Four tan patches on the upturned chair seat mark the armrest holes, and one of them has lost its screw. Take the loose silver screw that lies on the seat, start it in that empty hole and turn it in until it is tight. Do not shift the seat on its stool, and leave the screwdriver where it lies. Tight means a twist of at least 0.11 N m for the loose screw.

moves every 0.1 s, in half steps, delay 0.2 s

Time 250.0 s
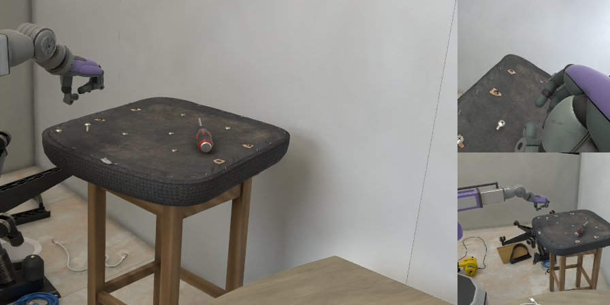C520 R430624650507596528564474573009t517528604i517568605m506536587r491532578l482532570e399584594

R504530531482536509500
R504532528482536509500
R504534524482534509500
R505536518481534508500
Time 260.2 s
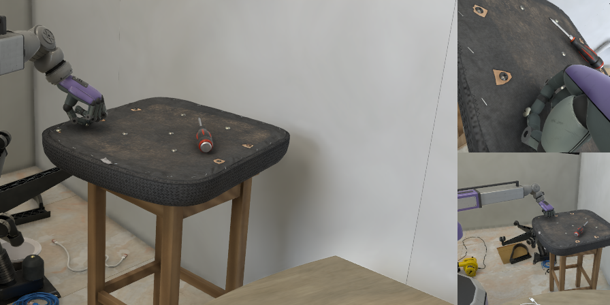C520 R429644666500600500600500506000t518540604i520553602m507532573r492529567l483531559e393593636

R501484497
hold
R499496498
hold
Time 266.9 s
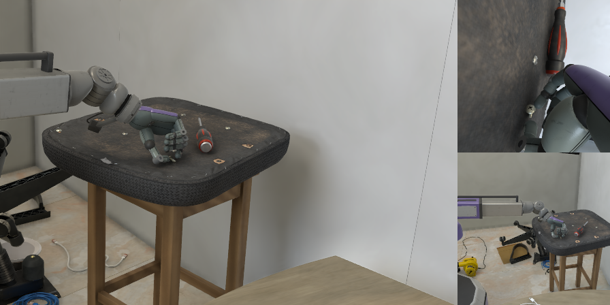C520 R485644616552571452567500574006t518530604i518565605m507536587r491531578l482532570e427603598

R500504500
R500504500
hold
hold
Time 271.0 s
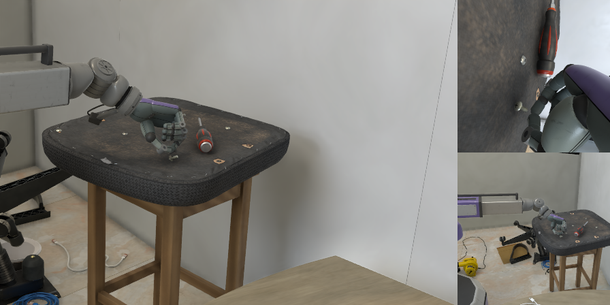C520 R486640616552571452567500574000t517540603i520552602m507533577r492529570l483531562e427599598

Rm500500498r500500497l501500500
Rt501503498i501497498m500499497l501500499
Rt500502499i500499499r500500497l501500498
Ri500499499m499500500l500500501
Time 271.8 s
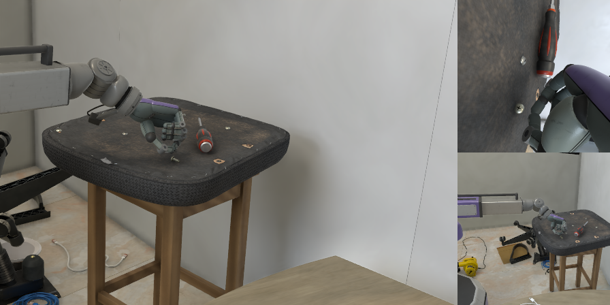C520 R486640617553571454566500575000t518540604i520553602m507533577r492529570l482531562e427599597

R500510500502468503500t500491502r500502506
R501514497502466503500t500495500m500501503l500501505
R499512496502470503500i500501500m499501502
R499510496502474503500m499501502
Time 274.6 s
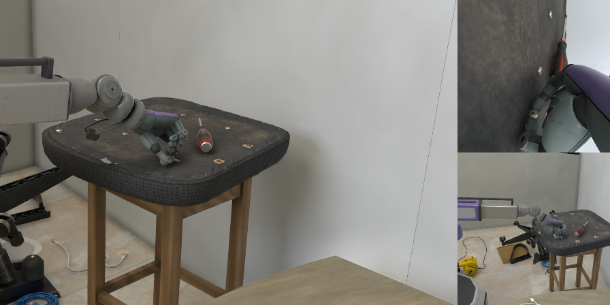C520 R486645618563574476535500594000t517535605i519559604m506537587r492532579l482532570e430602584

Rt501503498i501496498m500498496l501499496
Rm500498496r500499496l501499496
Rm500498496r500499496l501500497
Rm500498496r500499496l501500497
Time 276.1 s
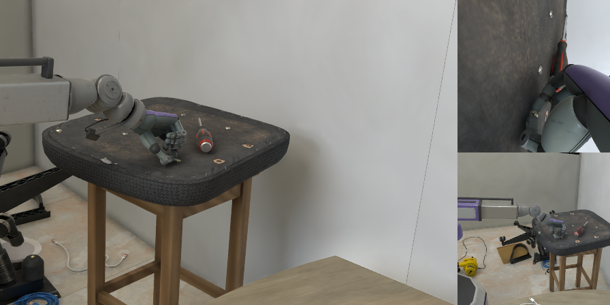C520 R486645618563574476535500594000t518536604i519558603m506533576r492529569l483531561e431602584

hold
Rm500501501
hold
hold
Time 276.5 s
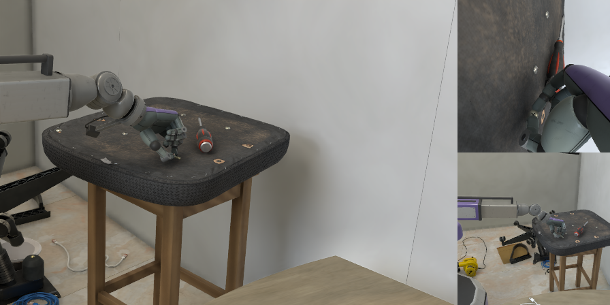C520 R486643618563574476535500594000t518536604i519558603m507533577r492530569l483530562e430601584

R503496498505506504500
R508494497508512509500
R513492498514520514500
R516492499518526519500
R518492498520530523500
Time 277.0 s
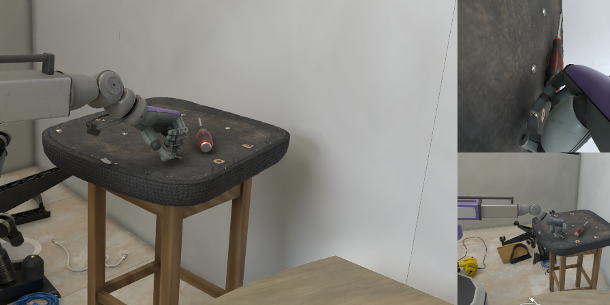C520 R487643618559577476540498592000t518536604i519558603m507534577r492530569l483530562e433599585

R519492497520530523500
R521494498520530523500
R521494498520530523500
R519494497519530521500
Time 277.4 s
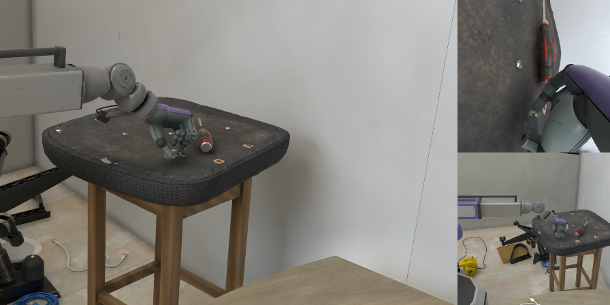C520 R490642617542588477558494582000t518536604i519558603m507534577r492530569l483530562e439596586

R518494498519532521500
R518494498519530521500
R519494497520530523500
R519494497520530523500
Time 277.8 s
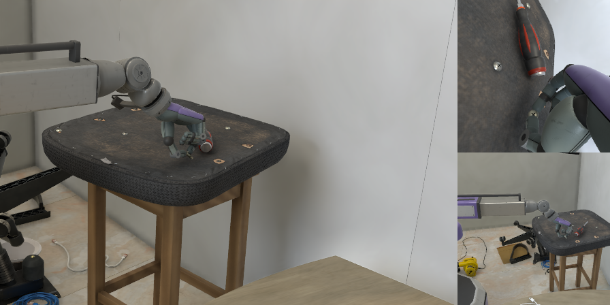C520 R494642618521596483576495565000t518536604i519558603m507534577r492530569l483530562e446593587

R518494498520530523500
R518494498520530523500
R519496497519530521500
R518496498519532521500
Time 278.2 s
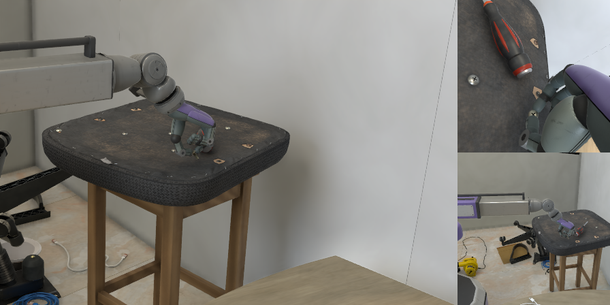C520 R497641618504600494588500548000t518536604i519558603m507534577r492530569l483530562e453590587

R518496498522532522500
R518496498522530522500
R518498498519530521500
R518498498519530521500
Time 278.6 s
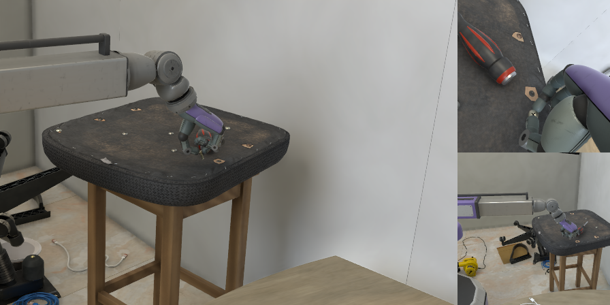C520 R500641618491599507595507531000t518536604i519558603m507534577r492530569l483530562e460589585

R518498498520530523500
R518498498520530523500
R518498498520530523500
R518500498519530521500
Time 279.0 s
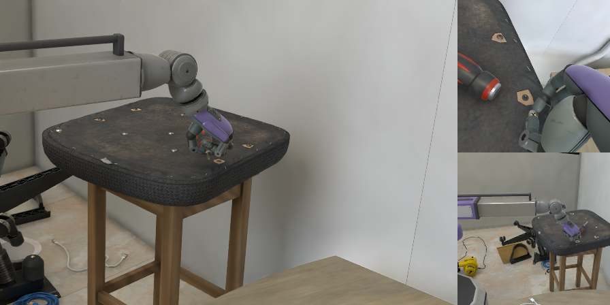C520 R503641618478594525597520510000t518536604i519558603m507534577r492530569l483530562e467589584

R518500498519530521500
R518500498520530523500
R516500499520530523500
R513498498517524518500
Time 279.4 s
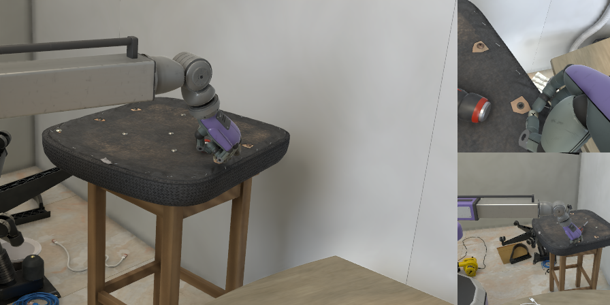C520 R506641619472587540594533496000t518536604i519558603m507534577r492530569l483530562e474589581

R511498498512518511500
R506498498506510506500
hold
hold
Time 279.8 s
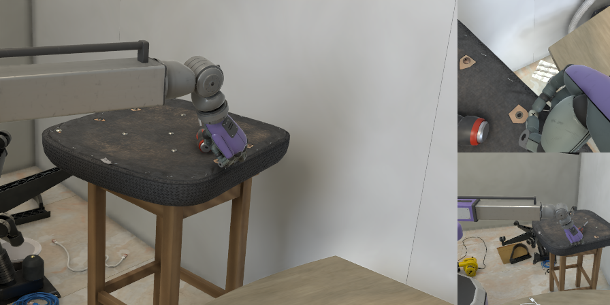C520 R509641619470579553589544485000t518536604i519558603m507534577r492530569l483530562e477590579

R497496499
hold
hold
hold
R497496499
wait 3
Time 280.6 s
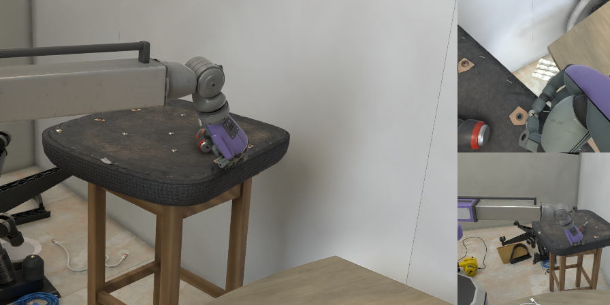C520 R509641619470579554588544485000t518536604i519558603m507534577r492530569l483530562e477590579

R497500507502500499500
R496502515503502498500
R494504521505502497500
R496502519504502495500
R496502515504502495500
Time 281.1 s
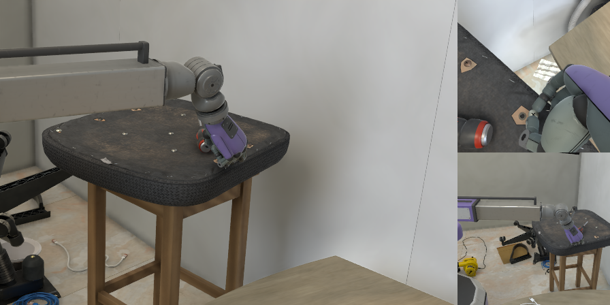C520 R508642621471578555589544485000t518536604i519558603m507534577r492530569l483530562e476591581

R497502509
R498504504
hold
hold
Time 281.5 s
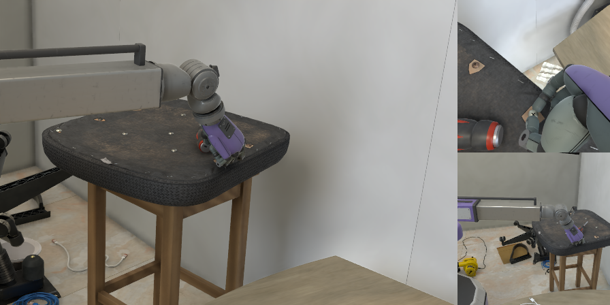C520 R508643624473578557590542485000t518536604i519558603m507534577r492530569l483530562e474593582

hold
R499500498
hold
R499502498
hold
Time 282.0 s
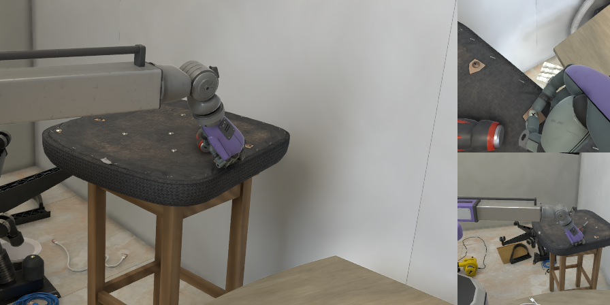C520 R508643624473578557590542485000t518536604i519558603m507534577r492530569l483530562e475593582

hold
hold
R497500499502510499500
R497500499502520499500
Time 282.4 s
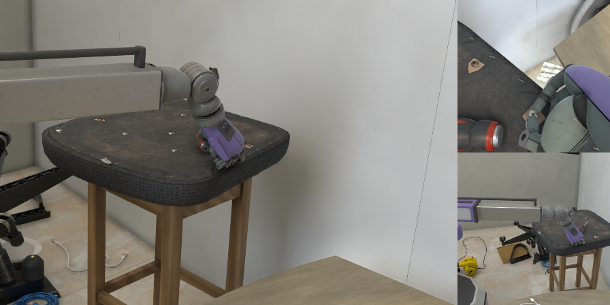C520 R508644624473578557590542485000t518536604i519558603m507534577r492530569l483530562e475593582

R497500499500532500500
R497500499500538500500
R497500499500542500500
R496500498500544500500t499501499i500498500r499500500l501501501
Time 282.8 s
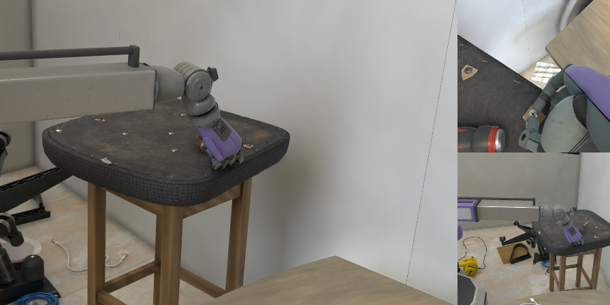C520 R508644624487578562584542466000t518536603i519558603m507534577r492530569l483530562e470594584

R497500499500544500500t499502498i500497499r500500499
R497500499500544500500m500499499r500500498l501501499
R497498499500544500500t500503498i501496498m500499497r500500496
R497498499500542500500l501500498
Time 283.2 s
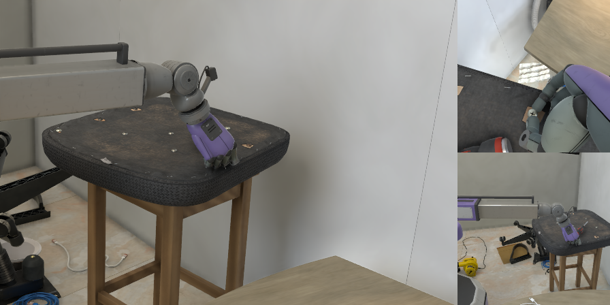C520 R508644625503577563573542446000t517536603i519558604m507534577r492530570l483531562e465594590

R497498499500538500500m500500497r500499496
R498498501500534500500l501500499
R500498500498522501500
hold
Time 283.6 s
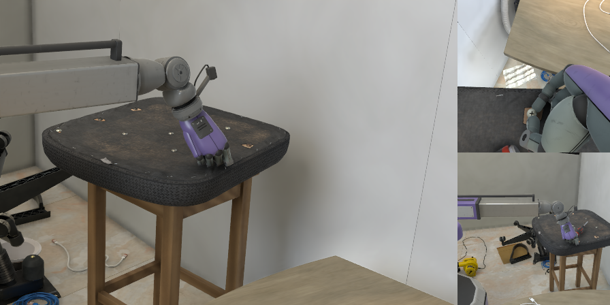C520 R508644625519577560556542428000t517537603i519558604m507533574r492529566l483531560e461594596

hold
hold
R502500499500498500500t500501499i500498499
R502500499500496500500t500500499i500501500r500500501l500500501
R502498499500492500500t500499500r500500501l500500501
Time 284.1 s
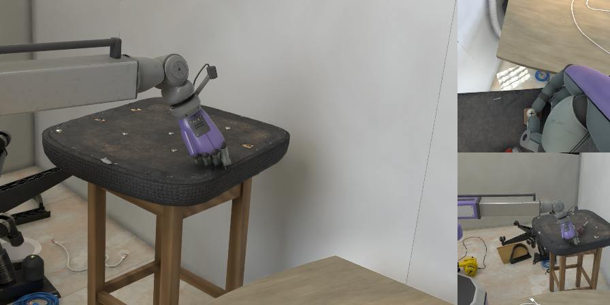C520 R508644625522578559553542426000t517537604i519558604m507533574r492529566l483531559e461594597

R501496502500486500500r500500499l501500500
R501490502500470500500t500498500i500501500r500500499l500500499
R501488502497450499500t500498500
R502488499491422497500t500496501i499504501
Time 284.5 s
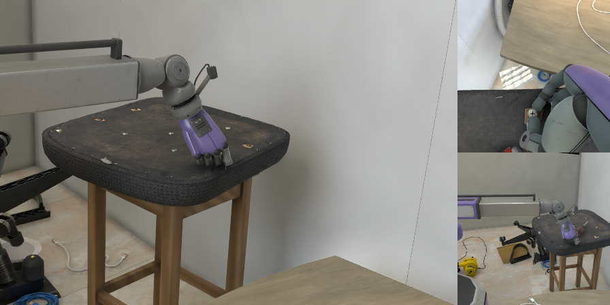C520 R508643625516578561560541431000t517535603i519560604m507533574r493529566l483531559e462593595

R501492502483398492500t500497500
R503492501470386484500
R502494499459384474500
R502494499453388462500
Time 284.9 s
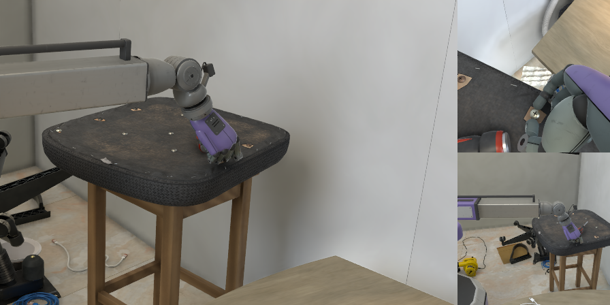C520 R508642625484585550591532475002t517532604i518564605m507533574r493529566l482531559e469591588

R500496500452392453500m500501503r499500503l501500504
R498498501457392447500r499501506l500500504
R500498500467394450500m500500507l500501509
R499500498477394462500t501500501m500501506l500501505
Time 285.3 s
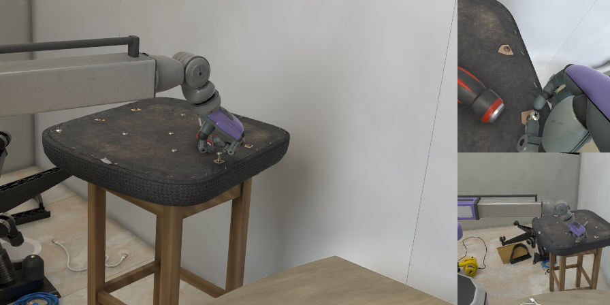C520 R508642624489599508591507541002t517532603i518564605m507534575r492529569l482531561e470590589

R499500498484394472500r500501503l500502504
R500500500489402481500m500501503r500501503l500501502
R500500500494414484500i500500499m500501503r500501503l500501502
R500500500497432488500m500501503r499501503l500501502
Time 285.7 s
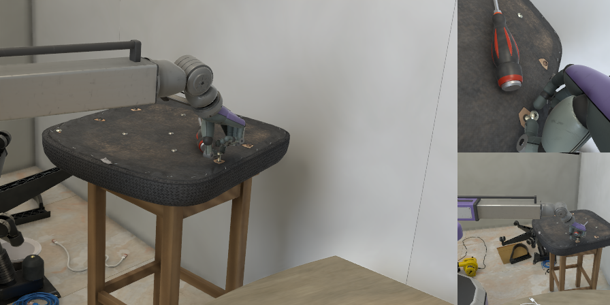C520 R509643624511599495544500590003t518532604i518564605m507534581r492531574l482532567e474592584

R497498499499450491500m500501503
R499498498499472496500m499501503r500500502
R499498498500488500500
R499498498m500501502l501500502
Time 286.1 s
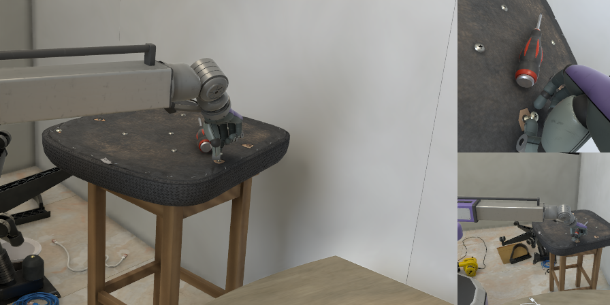C520 R509643624519598499508500600003t518532604i518564604m506535585r491532578l481533568e480592582

hold
hold
Rt500503500i500497500
R499498498500502500500t500505500i501496500
R499498498500504500500i501496500
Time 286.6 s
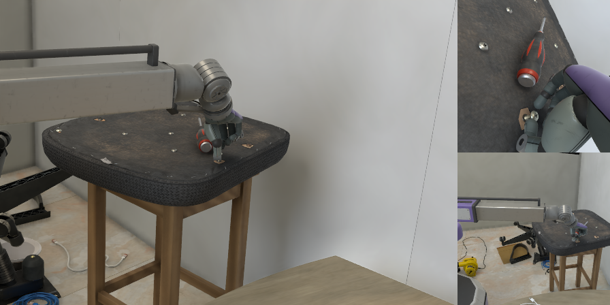C520 R509643624518598499508500600002t518533604i518563604m507536587r492531578l482533570e481592582

R500498500500506500500i501495499
R500498500501510502500i500495499
R499498498501514504500t500497500i500495499
R499500498502528506500t500501498i500498499m500500499r500500499
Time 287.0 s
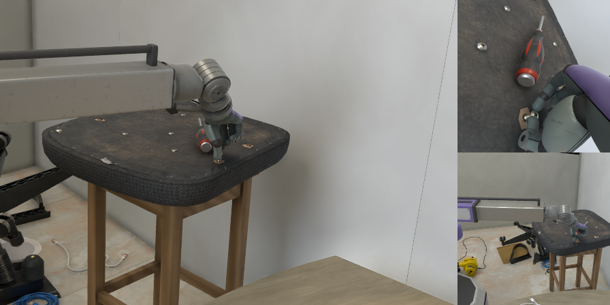C520 R509643624518598498512500599000t518536605i519558604m507536587r492531578l482533570e480592582

R501500497503546508500i500498498m500499496r500499496l501499498
R499500496506578513500t500505498i501496498m500498496l501499497
R499500496509604518500m500498496r500499496l501499496
R498500497514620517500m500499496r500499496
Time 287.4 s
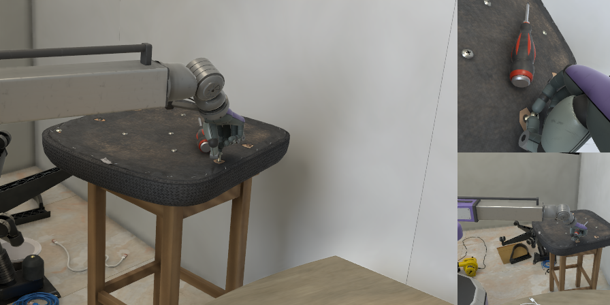C520 R509643624511599495541500591000t518536603i519557603m507535584r492531576l483532568e475592584

R499502496519626514500r500499496l501500498
R497502495521626510500i500496498m500499497
R497502495523626506500t501503499r500500497
R497502495524626501500
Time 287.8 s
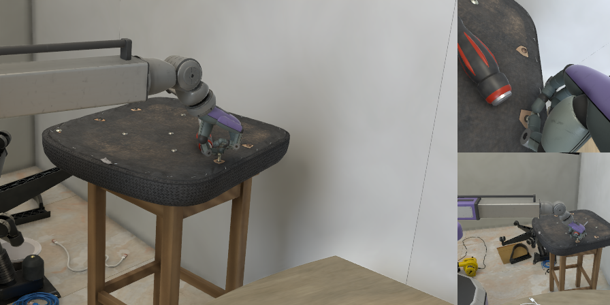C520 R508643624499600504595500531000t517538603i519557603m507534580r492530573l483532565e465592592

R494502494521618496500
R495502496514582496500
R497502495505538497500
hold
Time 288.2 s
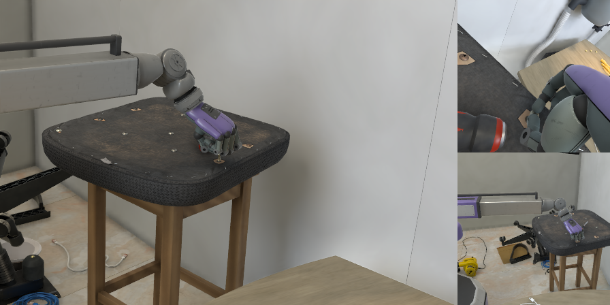C520 R508643624509598518590500457000t518538603i519557603m507533579r492530572l483532564e460593605

hold
hold
R498502497499496503500t499501499i500498499r500500499
R498500497499492503500t499500500i500499500r500500501
R498500497497486502500t500499500i500501500r499500500
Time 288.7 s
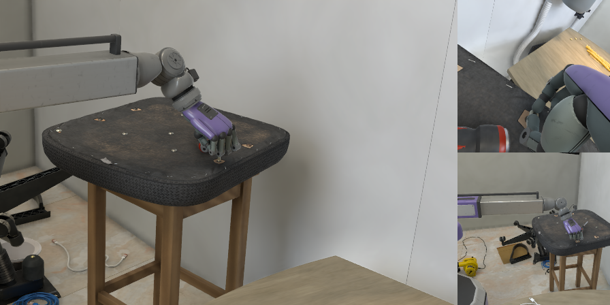C520 R508643624509598517589499455000t518538603i519557603m507533579r492530572l483532564e459594606

R498500497494474502500r500500499
R501500497489448502500t500498500i500502500r500500499
R501500497486422504500
R502500499481398501500t500495500i499505501
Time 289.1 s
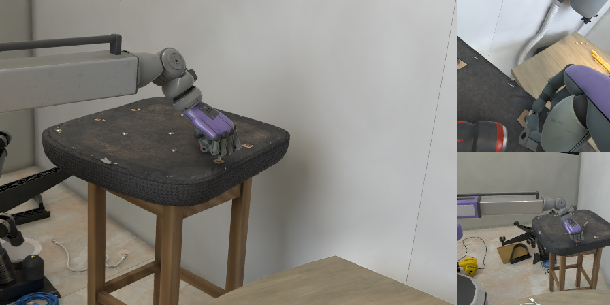C520 R508643624506599515594499467000t519537603i519557603m507533579r492530573l483532564e460593602

R501498502479382497500t500497500i499505502
R501498502477376491500i499505502
R501496502479374487500
R500494500483372482500i500501500m500501502r500500501l500500502
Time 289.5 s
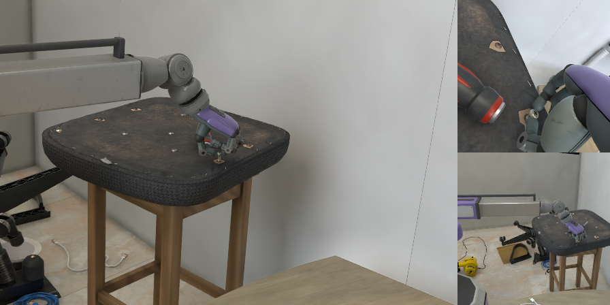C520 R509644623499600503594500535000t519533603i518562604m507533579r492530573l483532564e466592591

R500494500488376482500t499500500i500499500m500501503r500501503l499500503
R500494500493392483500i500499500l500500504
R500496500497416485500m500501503r499501503l500500504
R498496501499448491500m500501503l500501502
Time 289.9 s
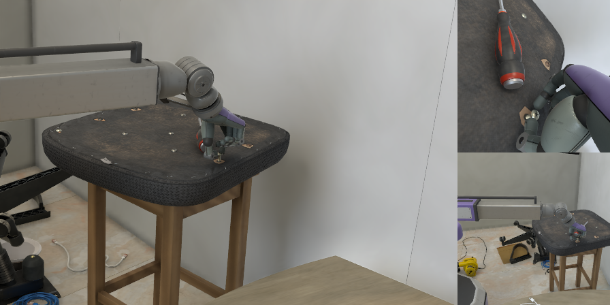C520 R509643623512599495537500593001t518533603i518563605m507534581r492530575l482531566e477592583

Rm500501503r499500502l500501502
Rm499501503r500500501l500501502
Rm499501503
hold
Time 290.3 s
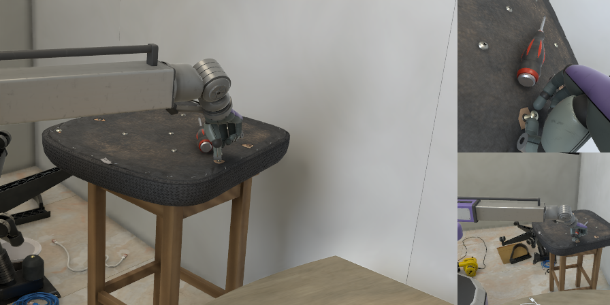C520 R509643624519598498508500600001t518533603i518563605m506536586r491531578l482532570e481592582

Rt500503500i501497499
R499498498500502500500t500505501i501495499
hold
R499500498501504502500i500495499
R499500498501508502500t500499499i500499499
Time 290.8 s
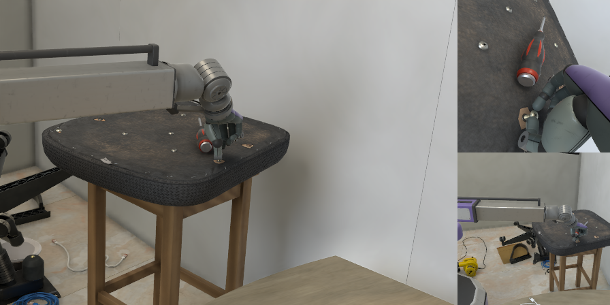C520 R509643624519598498509500600000t518536604i519559604m506536587r491531579l482532570e481592582

R500502500501512502500t500501497i500497498m500500498r500499497l501500499
R499502498501522504500m501499496r500499496l501499497
R499500498502534506500t501503499i501497499m501498496r500499496l501499496
R499500498504560509500m500498496r500499496
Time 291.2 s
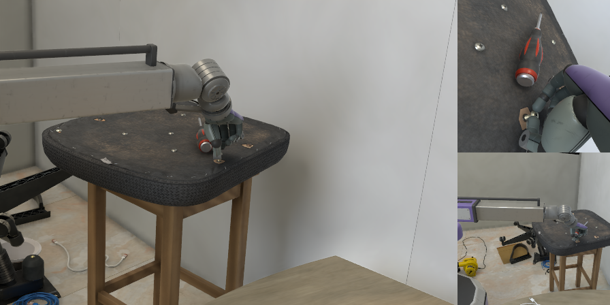C520 R509643624517599497517500599000t517536602i519558603m506536585r491531577l482532569e479592582

R499502496508592516500m500499496r500499496l501500498
R498502497512616518500i500497499
R499502496517624518500r500500497l501500499
R499502496521626513500
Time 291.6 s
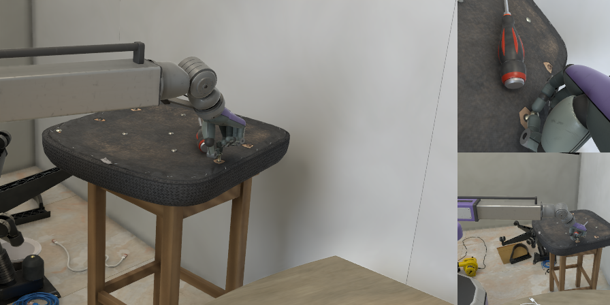C520 R509643624502600497573500568000t518538602i520557603m507534580r492530573l483531565e471592586

R498502494522628507500
R496502493523628502500t500502500i501496499r500500498
R496504493524628496500
R497502495518602495500
